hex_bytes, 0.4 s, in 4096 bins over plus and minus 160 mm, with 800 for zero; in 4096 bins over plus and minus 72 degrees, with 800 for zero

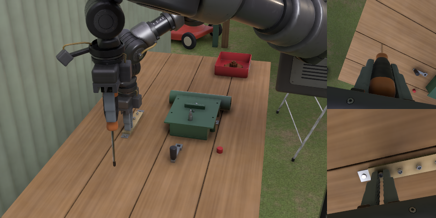R -122 699 1129, 0 100 0, 26 0 97, 8. L -114 428 748, 0 100 0, 3 0 100, 29. Base. Camera 721, -1 49 87, 100 1 0

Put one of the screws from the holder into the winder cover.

8018087517FF7FF672FFF800800800800800800FF2800800800
